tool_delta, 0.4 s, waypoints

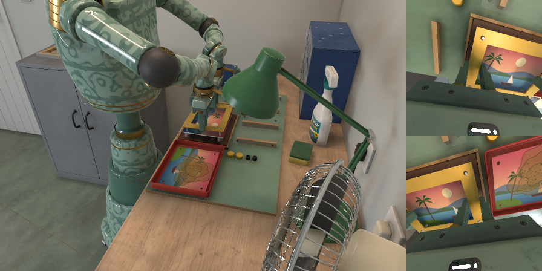R -7 570 921, -2 100 0, -26 -1 -97, 25. L 37 572 1089, 0 100 0, -25 0 -97, 25. Base. Camera 1534, -1 56 83, 100 1 0

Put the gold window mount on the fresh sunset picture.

R501500516500500500496 L500500517500500500496
